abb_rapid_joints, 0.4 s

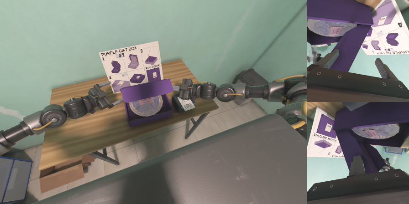R joints 44 69 -84 113 8 0 34, 515 -267 184, 64 69 -34, -76 51 -40, 0. L joints 58 40 -86 106 -7 -15 39, 575 49 207, 51 -78 -37, 84 36 41, 110. Torso joints 883. Base. Camera 117 -23 716, 53 -18 -83, -33 -95 0
T_ROB_R: MoveAbsJ [43.7,68.9,-84.4,113.0,8.3,0.5,34.0], vmax, fine, tool0;
T_ROB_R: g_MoveTo 0.0;
T_ROB_L: MoveAbsJ [57.6,40.1,-85.6,106.3,-6.8,-15.0,38.9], vmax, fine, tool0;
T_ROB_L: g_MoveTo 110.0;
Set_torso [882.6];
Set_base [0.0,0.0,0.0];

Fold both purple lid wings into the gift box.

T_ROB_R: MoveAbsJ [43.8,68.8,-84.5,113.1,8.0,0.3,34.1], vmax, fine, tool0;
T_ROB_R: g_MoveTo 0.1;
T_ROB_L: MoveAbsJ [68.3,40.5,-87.5,111.1,-23.3,-7.4,42.7], vmax, fine, tool0;
Set_base [0.2,0.0,0.0];
